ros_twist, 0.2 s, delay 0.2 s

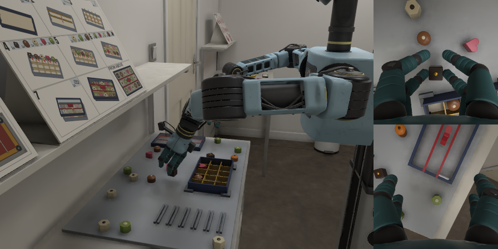R 462 -315 944, 38 18 -91, 42 -91 0, 112, tips 19 -66 131, 19 66 131, -19 66 131, -19 -66 131. L 535 57 890, 42 -9 -90, -21 -98 0, 17, tips 19 17 131, 19 -16 130, -19 -19 132, -19 20 132. Base. Camera 250 999 1364, 22 -92 -32, -97 -23 1

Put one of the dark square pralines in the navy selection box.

right_twist: {linear: {x: 0.000, y: 0.000, z: 0.000}, angular: {x: 0.00, y: 0.00, z: 0.00}}
right_gripper: {position: 0.112}
right_thumb: {thumb_x: 0.000, thumb_y: 0.000, thumb_z: 0.000}
right_index: {index_x: 0.000, index_y: 0.000, index_z: 0.000}
right_middle: {middle_x: 0.000, middle_y: 0.000, middle_z: 0.000}
right_ring: {ring_x: 0.000, ring_y: 0.000, ring_z: 0.000}
left_twist: {linear: {x: -0.130, y: 0.030, z: -0.009}, angular: {x: 0.00, y: 0.01, z: 0.32}}
left_gripper: {position: 0.020}
left_thumb: {thumb_x: 0.000, thumb_y: 0.000, thumb_z: 0.000}
left_index: {index_x: 0.000, index_y: 0.000, index_z: 0.000}
left_middle: {middle_x: 0.000, middle_y: 0.006, middle_z: -0.003}
left_ring: {ring_x: 0.000, ring_y: -0.008, ring_z: -0.004}
cmd_vel: {linear: {x: 0.000, y: 0.000}, angular: {z: 0.00}}
